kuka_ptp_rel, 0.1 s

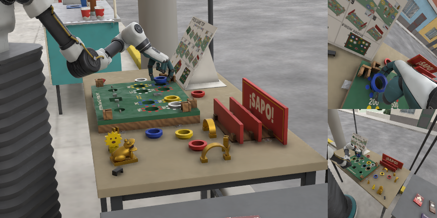R joints 17 22 83 -14 -88 70, 464 -480 76, 0 0 -100, 26 -97 0, 51, tips 16 12 124, 24 78 125, 6 77 125, -10 42 56, -22 42 51. Torso joints 424. Base. Camera -1426 -1193 600, 89 33 -31, 34 -94 -4

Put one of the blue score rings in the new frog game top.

PTP_REL {A1 -0.27, A2 -0.09, A3 -0.06, A4 0.00, A5 0.38, A6 -0.05}
GRIP(36.1)
